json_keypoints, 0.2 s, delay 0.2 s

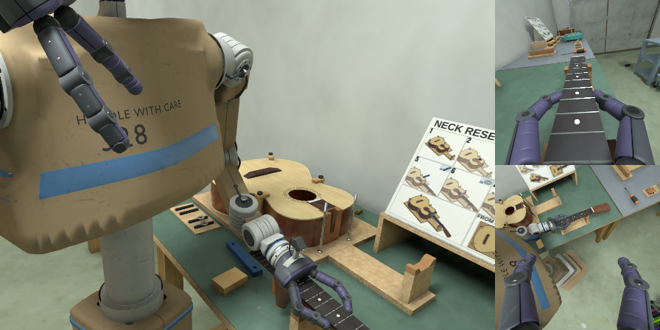R 232 -165 535, 32 46 -83, 69 -71 -13, 126, tips 0 -74 146, 0 74 147. L 374 165 114, 91 -32 -27, -35 -93 -9, 44, tips 0 30 146, 0 -30 146. Base. Camera 528 -397 612, -51 79 -35, 83 56 4
{"right": {"points": [194.3, -220.4, 635.0, 181.6, -113.1, 545.2, 282.6, -216.8, 525.8], "thumb": [0.0, -74.4, 146.1], "index": [0.0, 73.6, 146.7]}, "left": {"points": [264.4, 202.5, 146.0, 362.4, 134.8, 110.9, 384.8, 194.3, 116.7], "thumb": [0.0, 30.4, 145.7], "index": [0.0, -30.0, 146.4]}, "base": [0.0, 0.0, 0.000]}

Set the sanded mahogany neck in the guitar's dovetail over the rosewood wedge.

{"right": {"points": [193.9, -220.4, 635.0, 181.3, -113.1, 545.2, 282.4, -216.9, 525.9]}, "left": {"points": [264.8, 202.6, 184.5, 365.7, 141.9, 150.9, 382.8, 187.4, 155.4], "thumb": [0.0, 0.6, 134.8], "index": [0.0, 10.9, 128.5]}, "base": [0.1, 0.0, 0.000]}
